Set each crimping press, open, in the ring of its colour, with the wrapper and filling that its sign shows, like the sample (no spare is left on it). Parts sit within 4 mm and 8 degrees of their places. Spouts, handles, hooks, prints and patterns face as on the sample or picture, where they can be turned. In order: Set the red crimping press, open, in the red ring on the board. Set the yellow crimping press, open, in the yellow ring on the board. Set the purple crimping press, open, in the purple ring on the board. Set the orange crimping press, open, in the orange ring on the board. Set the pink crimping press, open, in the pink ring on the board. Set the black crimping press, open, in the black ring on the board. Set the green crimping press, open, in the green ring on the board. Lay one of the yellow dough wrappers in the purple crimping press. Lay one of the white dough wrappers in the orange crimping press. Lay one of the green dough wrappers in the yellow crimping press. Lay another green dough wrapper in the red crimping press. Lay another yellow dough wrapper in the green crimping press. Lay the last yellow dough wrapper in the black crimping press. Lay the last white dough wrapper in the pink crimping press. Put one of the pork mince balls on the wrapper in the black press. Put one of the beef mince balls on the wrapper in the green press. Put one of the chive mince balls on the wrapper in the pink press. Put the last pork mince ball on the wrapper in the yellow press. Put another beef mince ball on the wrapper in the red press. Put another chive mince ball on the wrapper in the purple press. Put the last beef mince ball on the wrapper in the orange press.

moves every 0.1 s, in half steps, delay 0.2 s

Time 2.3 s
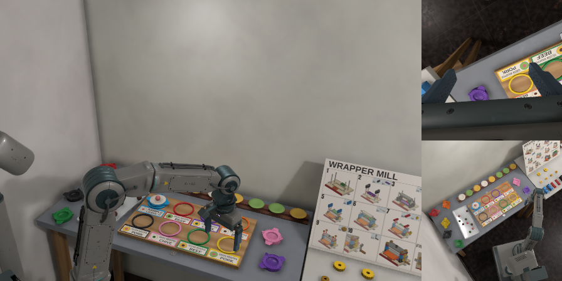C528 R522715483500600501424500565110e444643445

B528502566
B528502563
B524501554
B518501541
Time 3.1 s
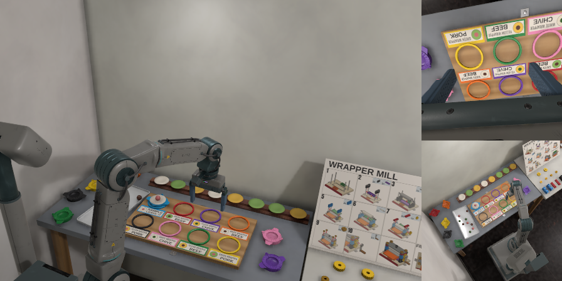C528 R509715529500600500407500538110e446643468

B543501515
B552501519
R500500500 B552501518
B544501515
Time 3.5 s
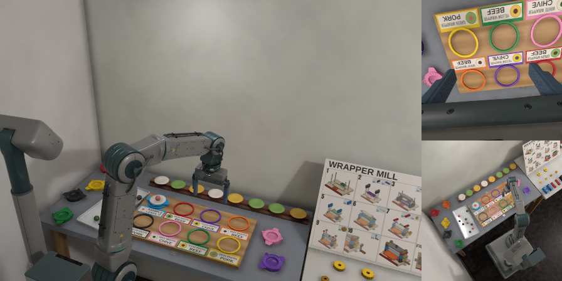C528 R511715540500600501407500536110e449643478

B531501511
B514500504
hold
hold
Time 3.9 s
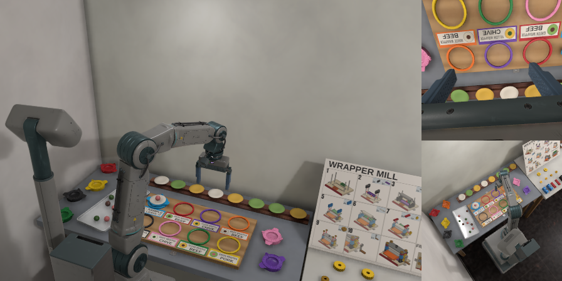C528 R513715563500600500405500531110e454643497

hold
hold
hold
hold
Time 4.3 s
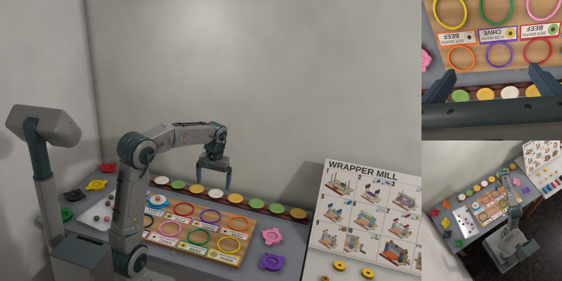C528 R514715562500600501405500532110e455643497

R485504510500500500478 B500500500
R468508526
R442510544502498500500
R424514559504494499500
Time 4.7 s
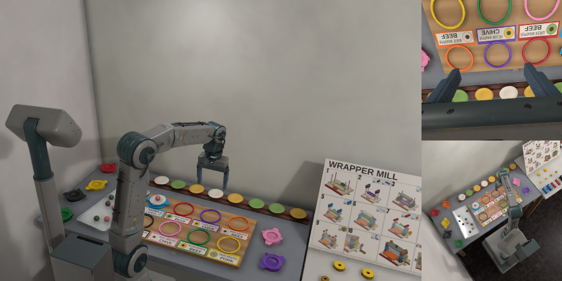C528 R511716563500600501405500532088e454643497

R416518566506492497500
R412520569506490497500
R412518569508488499500
R412518569510486498500
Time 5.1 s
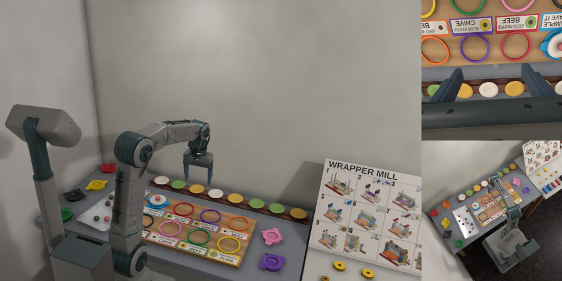C528 R498718574501600503404500528088e452643498

R412518569510486498500
R410520571510486498500
R410520571510486500500
R410518569510486500500
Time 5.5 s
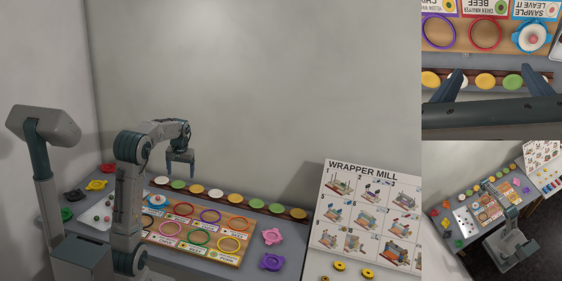C528 R476723590502599510402500518088e450643502

R412518569510486498500
R410518571510486498500
R410518571510486500500
R412518569510486500500
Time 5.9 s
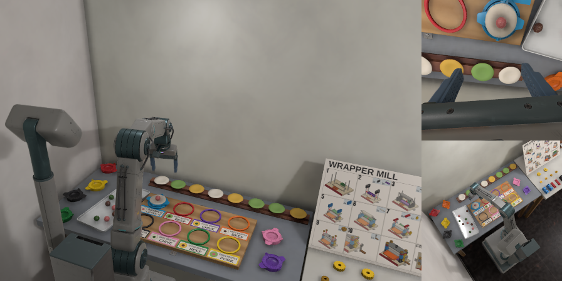C528 R457727605502599517400500508088e448645510

R412518569510486500500
R410518571510486500500
R410518571511486502500
R410518569511486502500
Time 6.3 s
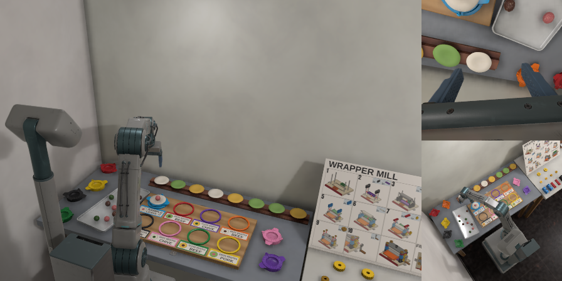C528 R437731620500597524400500497088e445649520

R412518569510488500500
R410518569510486500500
R408518570511486502500
R410518569511486502500
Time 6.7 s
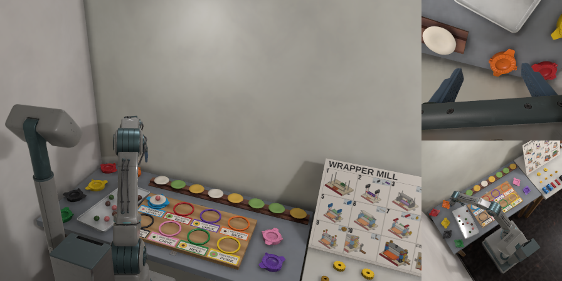C528 R418735635496595530401500487088e440656533

R410518569511486502500
R410522569511486502500
R414528567509488503500
R415538564509490503500
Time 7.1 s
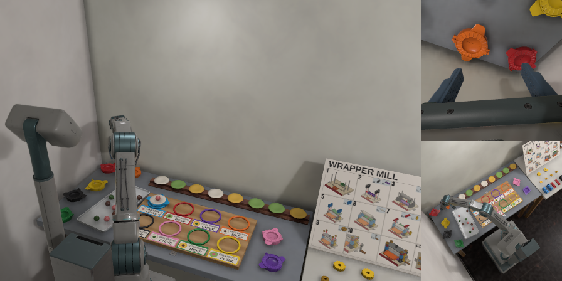C528 R398739650492593536403500477088e432666546

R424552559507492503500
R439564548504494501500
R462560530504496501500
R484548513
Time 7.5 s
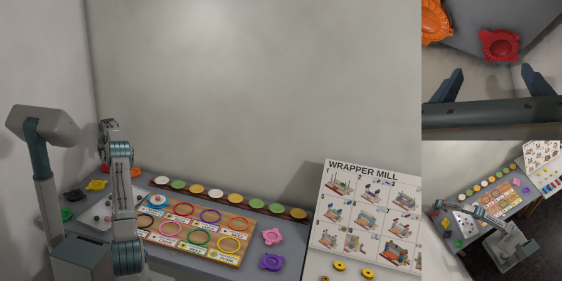C528 R380748663487591539405500470088e423682558

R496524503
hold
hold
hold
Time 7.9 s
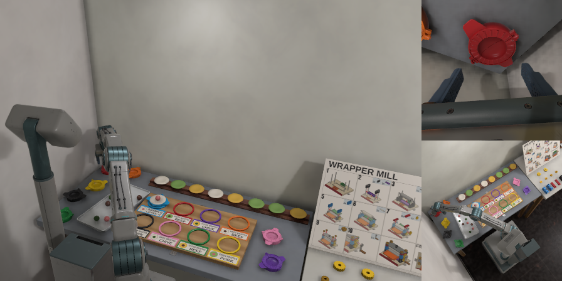C528 R377757666487590540405500469088e419690562

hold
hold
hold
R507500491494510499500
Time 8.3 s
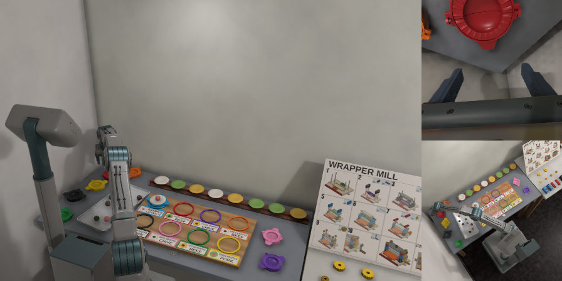C528 R377757666487590541405500469088e419690562

R511500480489522498500
R510500476487528496500
R510500476485532496500
R511502478484534499500
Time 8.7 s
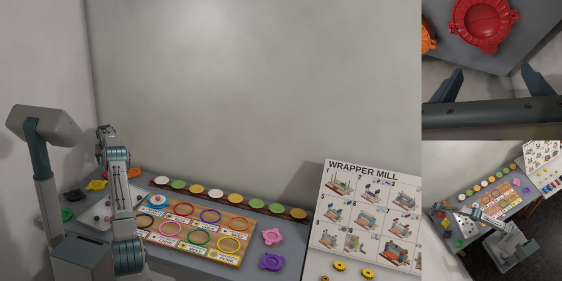C528 R378757663492592537402500479088e418690561

R510502476482534499500
R510500476482534501500
R511502478482534501500
R508500476482534503500
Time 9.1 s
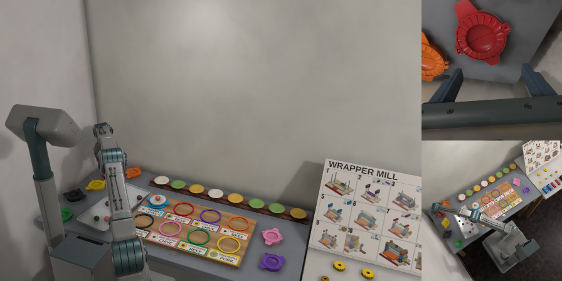C528 R380757659500596528400500500088e414692562

R506500475484532503500
R508500474486528502500
R510500474490520502500
R507500483
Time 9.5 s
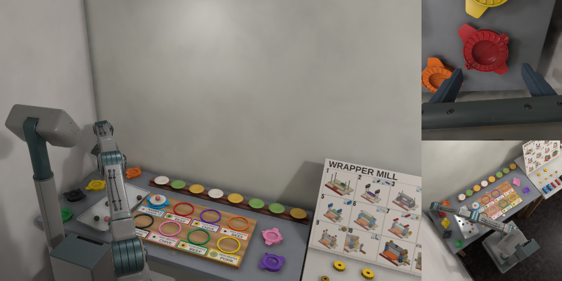C528 R382757654503599515403499525088e413697563

R503498493498502502500
hold
R500502500500500500500
hold
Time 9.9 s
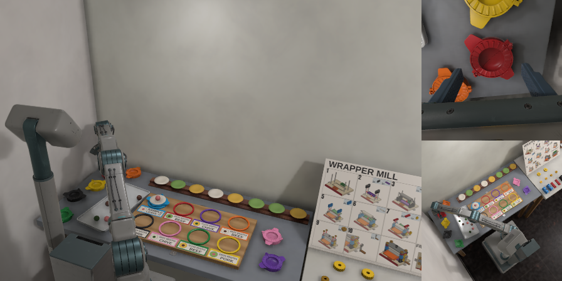C528 R383757650503599510406499534088e414695563

hold
R500512500
R500524500500502500500
R500534498
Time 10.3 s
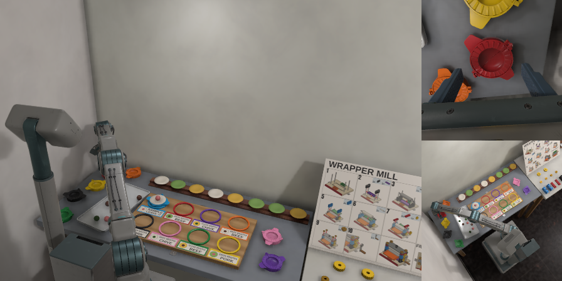C528 R383757650503599510406500534088e414694563

R500538498
R500532500
R500522500
R500510500
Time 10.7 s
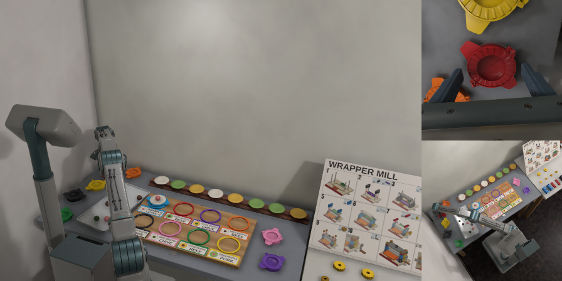C528 R383764650503599510406500535088e413695563

hold
hold
R500500500500500500484
hold
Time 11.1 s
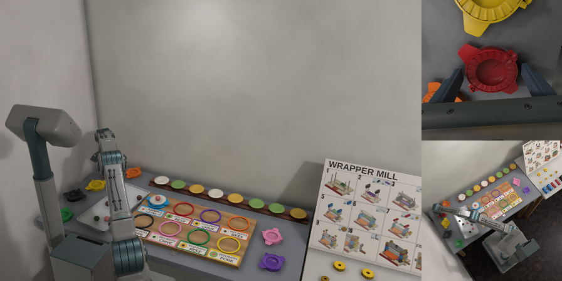C528 R383767650503599510406500535088e413696563

hold
hold
R500500500500500500496
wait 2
R502482500
R504462497
R515438490500498500500
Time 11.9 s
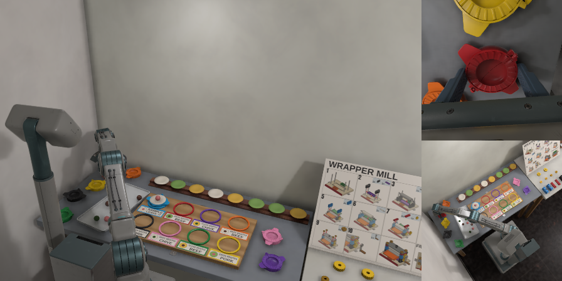C528 R383767650503599510406500535075e413696563

R531426479500496500500
R555436463500490500500
R575458449500482500500
R586480443500478500500
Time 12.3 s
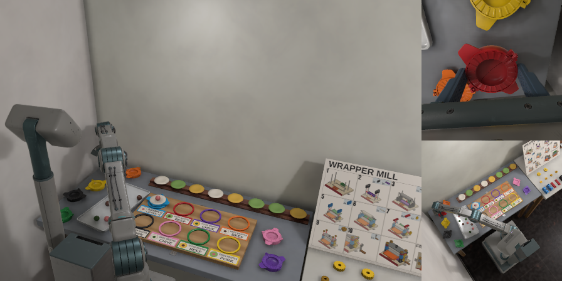C528 R386756648503599510406500534075e416689560

R588492441498476500500
R587500439498474500500
R587500439498474500500
R587498439500474500500
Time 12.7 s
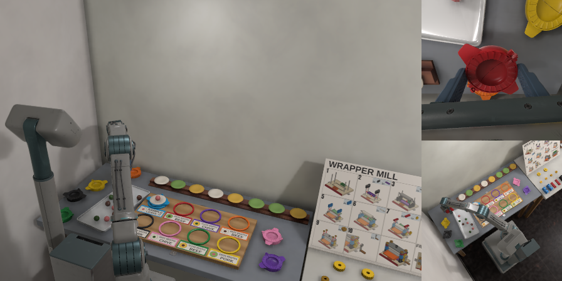C528 R403750637502599511402499519075e427670549

R588500441500474498500
R590500441498474498500
R588500441498474500500
R588498441500474500500
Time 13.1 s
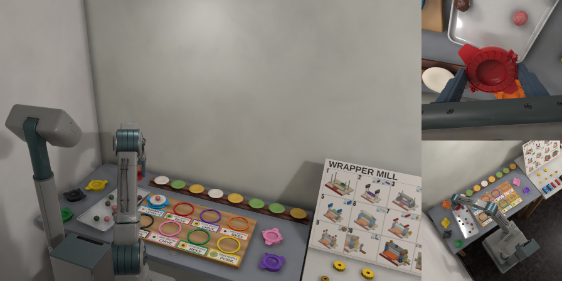C528 R422750624500599511400500499075e439659537

R587498439500474500500
R587500439500474500500
R588500441498474500500
R588500441498474500500
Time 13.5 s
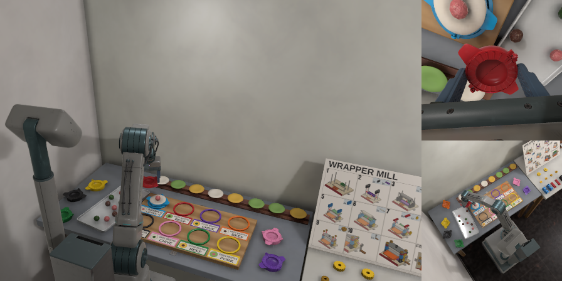C528 R441750611498599511402500480075e447652526

R588500441500474500500
R588500441500476498500
R588502441500476498500
R584508444500480500500
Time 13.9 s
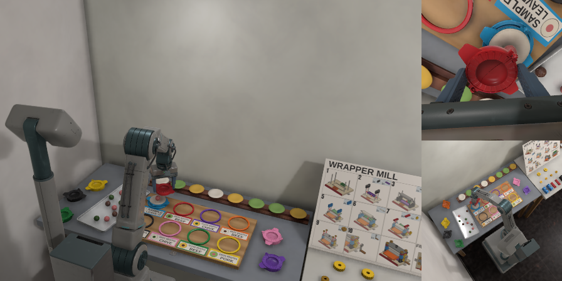C528 R460750599495599510408500461075e454648517

R577516447500488500500
R553524463498494500500
R527528481
R511520494
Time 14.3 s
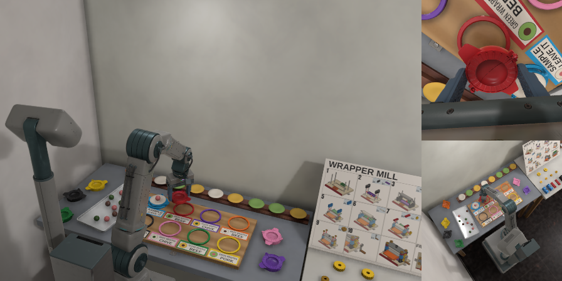C528 R478752587494599510414500449075e458646511

R504506497
hold
hold
R500516500502498500500
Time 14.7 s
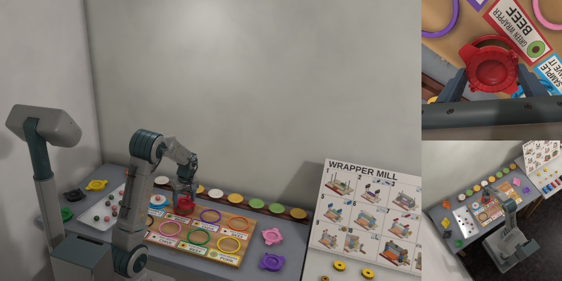C528 R482756584494599509415500448075e460647512

R500530500502496500500
R500532500
R498524500
R498512498
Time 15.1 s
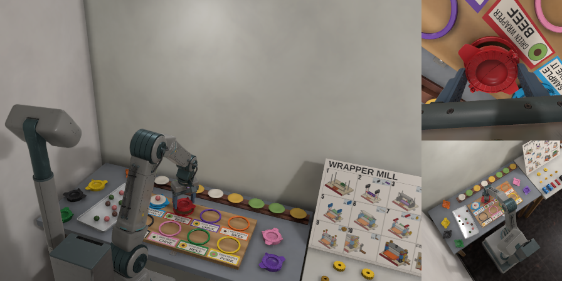C528 R482759584494599510415500447075e461648513

hold
hold
hold
R500500500500500500513
hold
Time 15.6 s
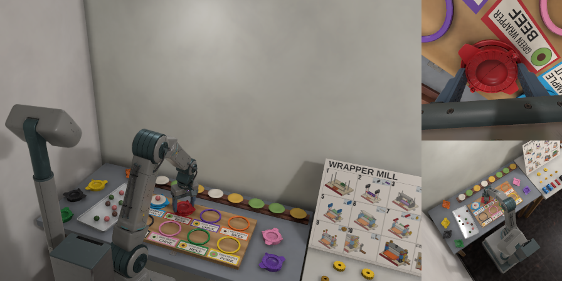C528 R482762584494599510415500447075e461648514

hold
hold
R500490500
R500472500
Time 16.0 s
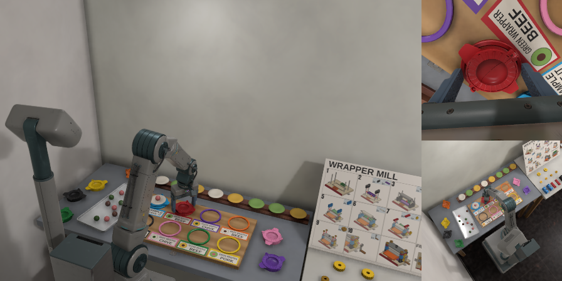C528 R482762584494599510415500447088e461648514

R483454507500502500500
R457444519498508498500
R428452530498520498500
R409472537496536499500
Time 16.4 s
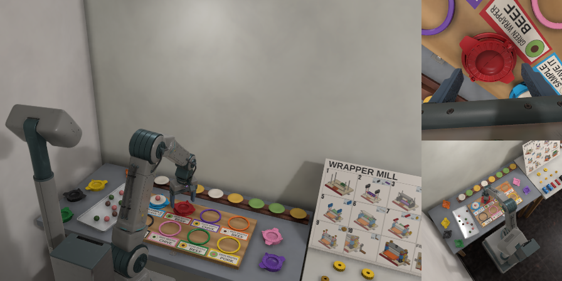C528 R479755585495599509415500448088e460647512

R401490538494550499500
R397498541493558497500
R397500539494560499500
R397500539494562501500
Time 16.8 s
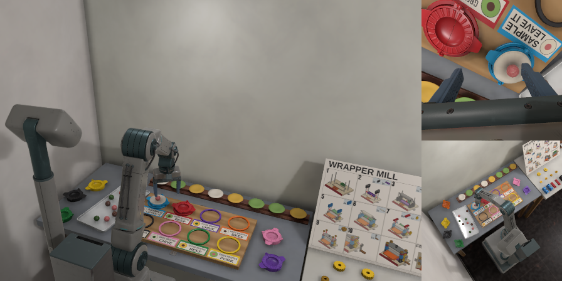C528 R460750593498600507403500475088e453646513

R397500539494562501500
R395500539494562501500
R395500539494562501500
R397500539494562503500
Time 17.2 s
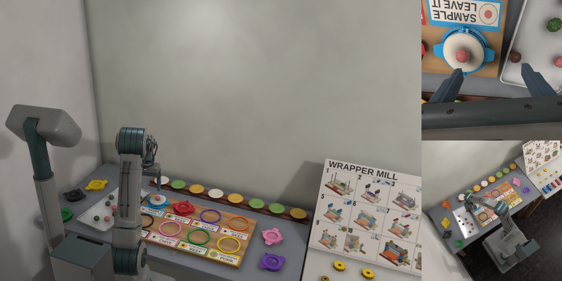C528 R437750601501600502402500519088e446649521

R395500541495562505500
R395500539497562505500
R395500539497562505500
R395500541497560505500
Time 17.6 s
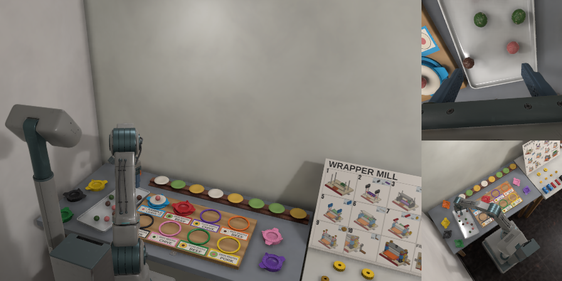C528 R415750610498600498421500561088e437655531

R395502541497560507500
R393502542499560506500
R397508541499554506500
R403520538499542504500
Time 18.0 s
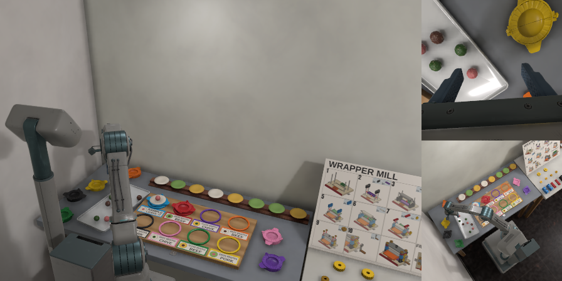C528 R395750617494600496450500587088e426663540

R426532530501526504500
R456538517500512502500
R483530507
hold
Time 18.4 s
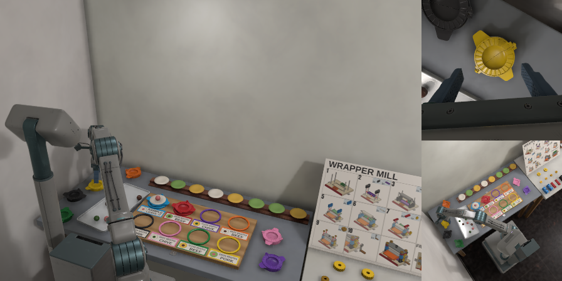C528 R373755625490599498480500598088e415673548

R500502500
hold
hold
R500510500
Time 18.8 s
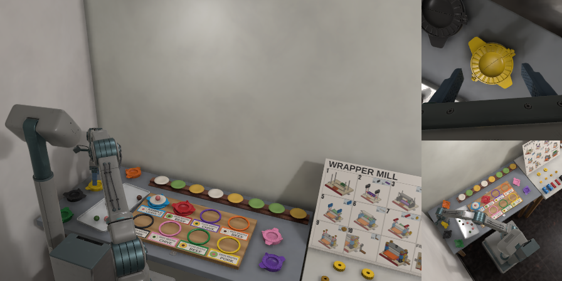C528 R372758626490599498481500598088e413676549

R500522498502502500500
R500532498
R500534500
R502530500
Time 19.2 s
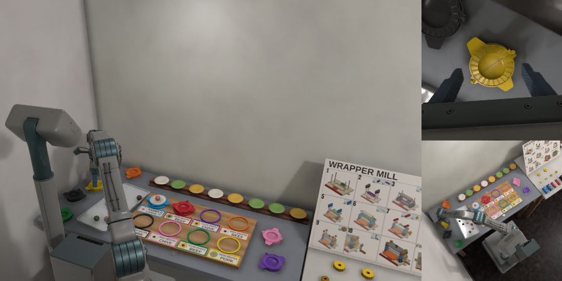C528 R372760625490599499481500598088e413676550

R502522500
R500510500
R500502500
hold
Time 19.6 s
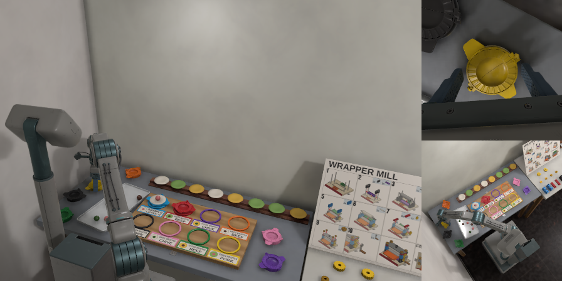C528 R372767625490599499482499598088e412678551

R500498500500500500484
hold
hold
hold
